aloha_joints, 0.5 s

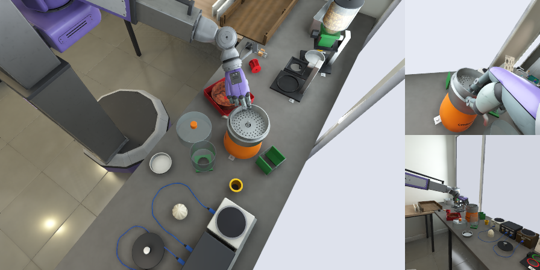R joints 73 76 165 -53 -53 98, 154 -746 173, -1 -35 -94, -77 -60 23, 2, tips 15 40 121, 24 58 122, 7 56 124, -8 29 65, -17 31 56. Torso joints 673. Base. Camera -296 -878 849, 35 26 -90, 56 -83 -2
[1.276, 1.325, 0.165, -0.924, -0.916, 1.704, 0.02, 0.015, 0.040, 0.121, 0.024, 0.058, 0.122, 0.007, 0.056, 0.124, -0.008, 0.029, 0.065, -0.017, 0.031, 0.056, 0.673, 0.000, 0.000, 0.000]

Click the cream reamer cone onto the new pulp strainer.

[1.331, 1.427, 0.141, -0.842, -0.956, 1.603, 0.38, 0.015, 0.021, 0.122, 0.024, 0.075, 0.123, 0.007, 0.074, 0.123, -0.008, 0.031, 0.074, -0.018, 0.032, 0.065, 0.673, 0.000, 0.000, 0.000]
